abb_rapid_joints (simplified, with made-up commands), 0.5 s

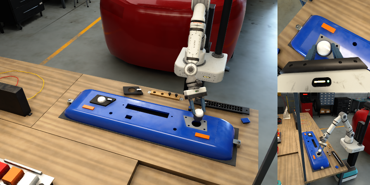R joints -6 28 116 -91 -19 -114, 639 135 150, 51 38 -77, 60 -80 0, 49. Torso joints 544. Base. Camera 1667 212 1060, -73 -30 -62, -36 93 -2
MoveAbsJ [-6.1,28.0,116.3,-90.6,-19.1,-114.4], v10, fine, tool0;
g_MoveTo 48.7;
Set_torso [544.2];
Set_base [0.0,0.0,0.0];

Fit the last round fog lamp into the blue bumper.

MoveAbsJ [-5.7,26.8,119.4,-85.0,-19.1,-120.2], v50, fine, tool0;
g_MoveTo 42.9;
